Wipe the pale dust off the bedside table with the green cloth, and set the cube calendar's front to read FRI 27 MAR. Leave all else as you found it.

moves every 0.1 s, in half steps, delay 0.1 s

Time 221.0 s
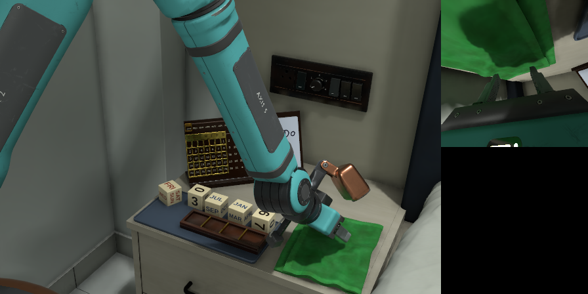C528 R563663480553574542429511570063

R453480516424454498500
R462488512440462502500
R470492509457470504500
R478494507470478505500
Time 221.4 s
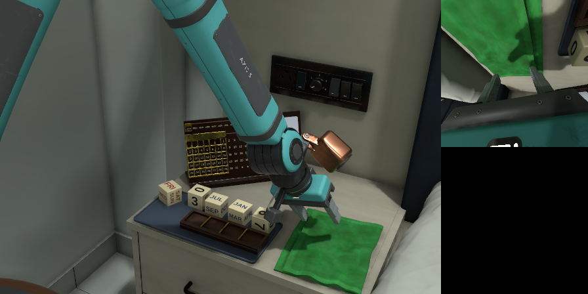C528 R558661482547585525417532547063

R481496506475482505500
R481496506477482506500
R474494506468474508500
R466492509454462514500
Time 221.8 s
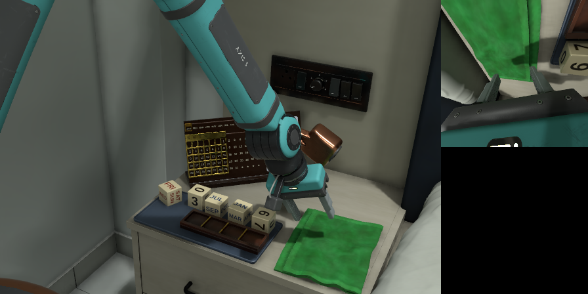C528 R555660483543589517412536533063

R458490511448450522500
R454490514449444532500
R453490511457442543500
R452490513470438552500
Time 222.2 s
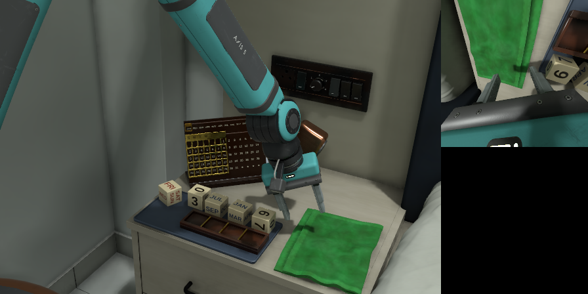C528 R549660484530595501405530500063

R454488514483436561500
R455488512498436567500
R456486510513438568497
R460486508528440567497
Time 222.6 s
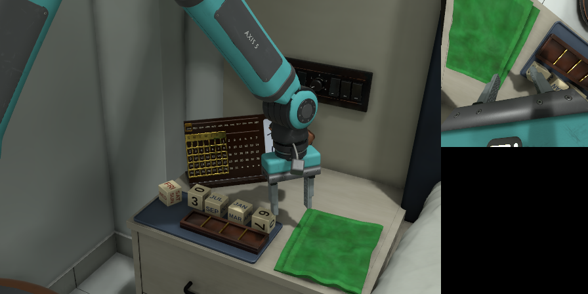C528 R542658486499600496406498465062

R462486507539444564500
R467488507548448559500
R468488505556452557500
R470490502563458552500
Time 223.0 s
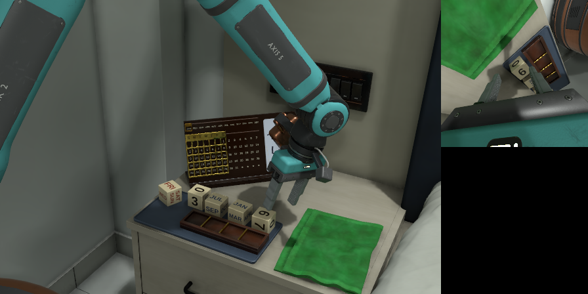C528 R536657487465593509426479436060

R472490501569464546500
R475490500570470539500
R479492500566476533500
R484494500550484525500
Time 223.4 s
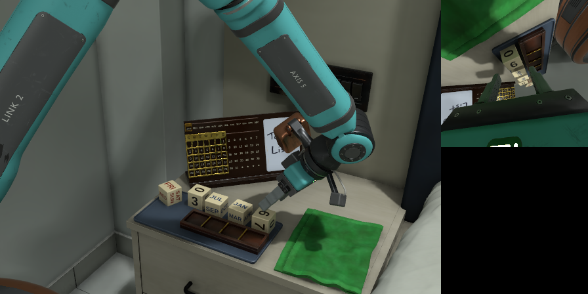C528 R531655488438572531447491416060

R489496499533490515500
hold
hold
hold
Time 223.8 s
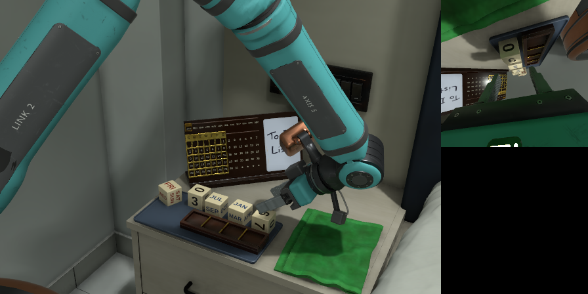C528 R530655488432563538451500413060

hold
hold
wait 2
R497522501
R497548501
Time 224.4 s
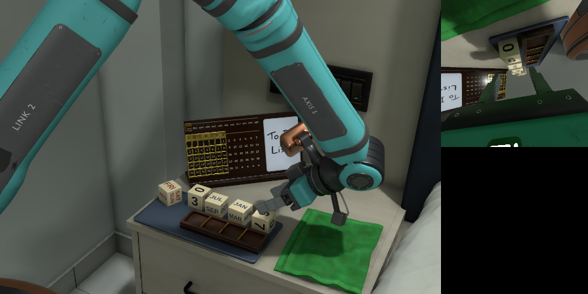C528 R530656488432563538451500413060

R497562501
R497558501
R497536501
hold
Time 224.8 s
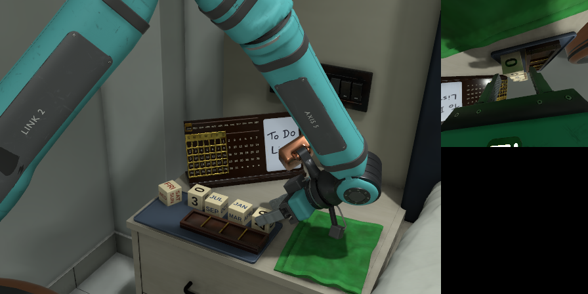C528 R530665488432563538451500413060

hold
R498500499500500500460
R498498499500500500460
R499498497500500500460
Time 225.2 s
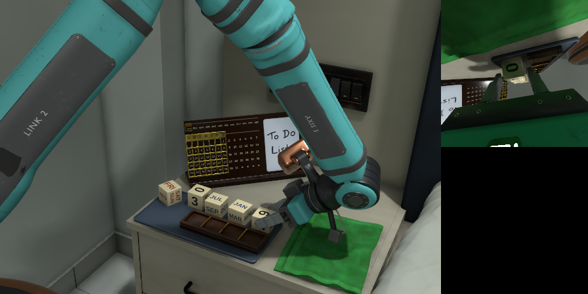C528 R530666488432563538451500413039

R499496497500500500490
R498496499500500500490
R498496499500500500490
hold
R500498500
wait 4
R498466499
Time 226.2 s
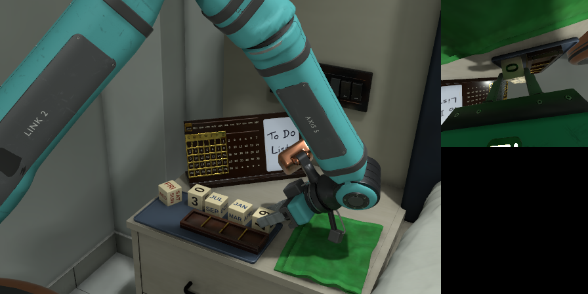C528 R530666488432563538451500413039

R496434498499504497500
R491406500494522490500
R485402499489542483500
R478428499481560476500
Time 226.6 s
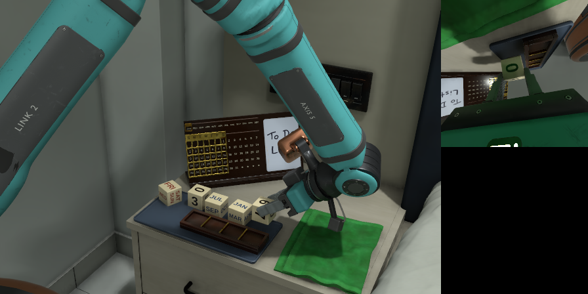C528 R529653488441568544440499420039

R474458498474574472500
R471484498469580472500
R471496498464586474500
R473500499462588478500
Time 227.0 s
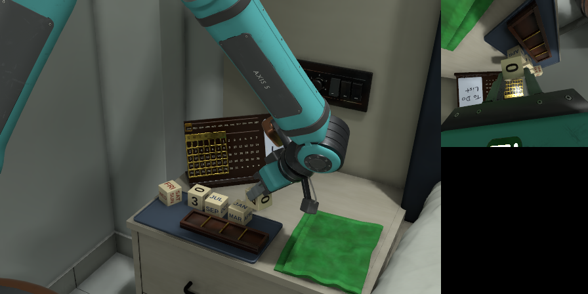C528 R525651488472582550412499452039

R473502499458588482500
R475502500459584487500
R478502499461578493500
R480500499463572496500
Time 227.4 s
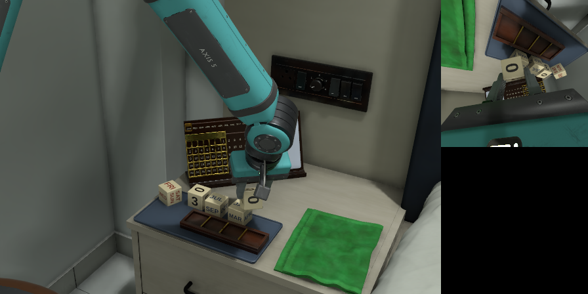C528 R521651488495592539400499490039

R482500500466568500500
R482500500467566503500
R482502500468566505500
R483502498468566510500
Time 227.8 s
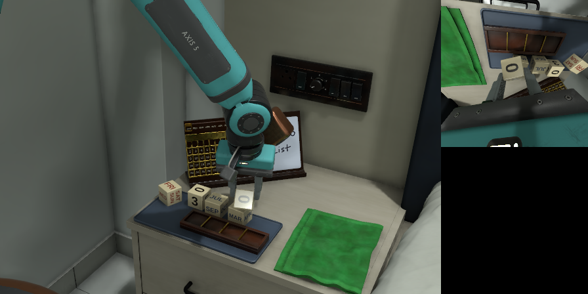C528 R518652488506598519405499531039

R481502497466574516500
R480502496465580520500
R478502495464590526500
R476504494462594532500
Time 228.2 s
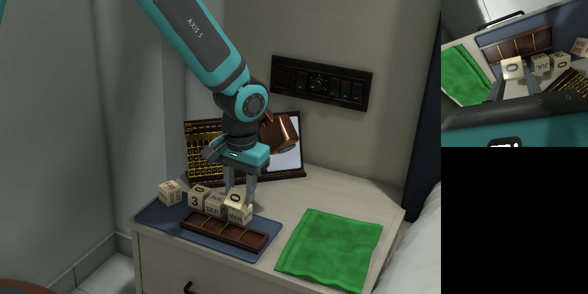C528 R515653488500600502422499563039

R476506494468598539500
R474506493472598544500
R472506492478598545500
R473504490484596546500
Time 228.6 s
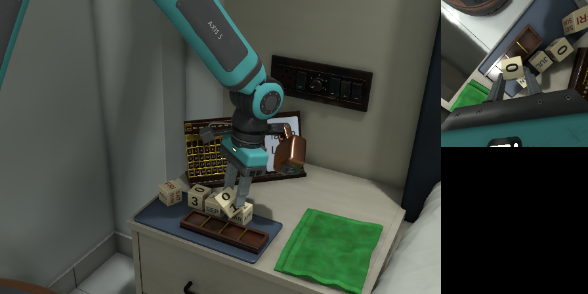C528 R512654487476597492466499594039

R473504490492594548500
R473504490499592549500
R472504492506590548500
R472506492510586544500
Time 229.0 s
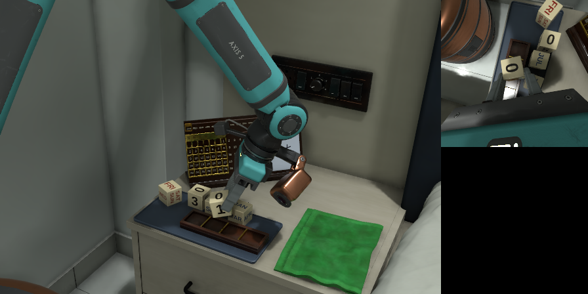C528 R507656485450586512522499598039

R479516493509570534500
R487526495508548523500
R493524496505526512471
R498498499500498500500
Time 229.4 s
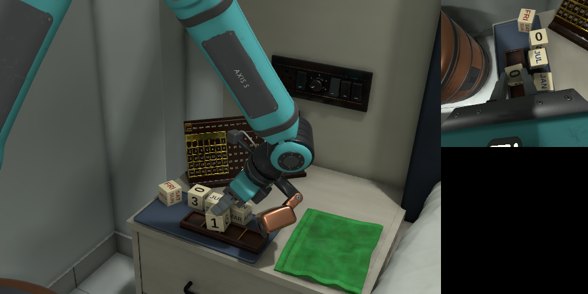C528 R505658484444578530547500588012

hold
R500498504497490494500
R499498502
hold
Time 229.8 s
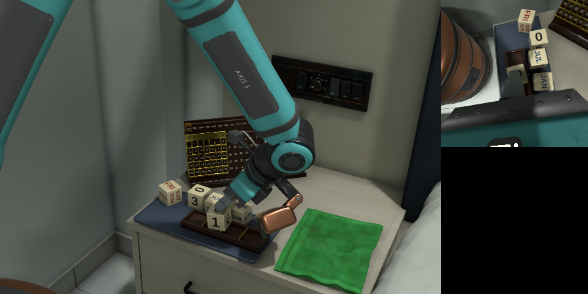C528 R505658485445579526544500590000

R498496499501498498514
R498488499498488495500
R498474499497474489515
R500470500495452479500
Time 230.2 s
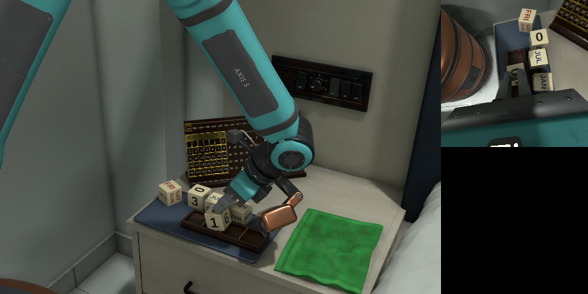C528 R505657485445580523539500592022

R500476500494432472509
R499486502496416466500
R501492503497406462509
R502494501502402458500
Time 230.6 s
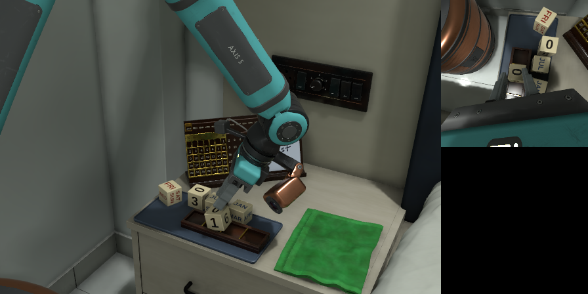C528 R505654485454589501500499600040

R502494501506400458509
R502494501514398460500
R501494503520396463509
R500494500526396464500
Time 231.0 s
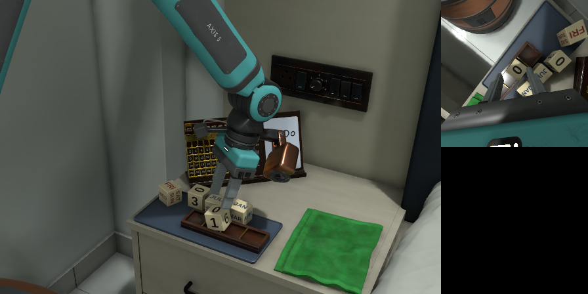C528 R506653485482598487441499581058

R500494500529396468504
R500494500528410474500
R500494500524428481500
R500496500517454489500
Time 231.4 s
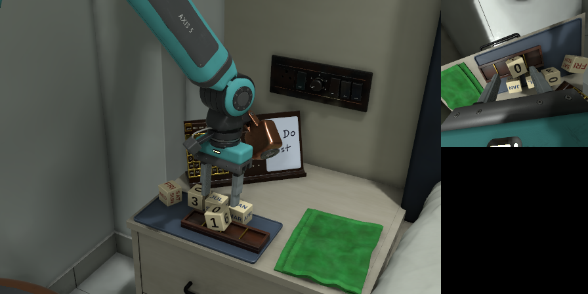C528 R506653485499600497410501544062

R500496500510474494500
hold
hold
hold
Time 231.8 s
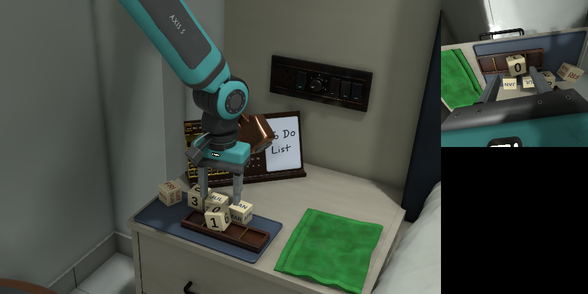C528 R506653485501600500407501537062

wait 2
R493510501493506487500
R488522501489508474500
R487540502487510468500
R491550500488508471500
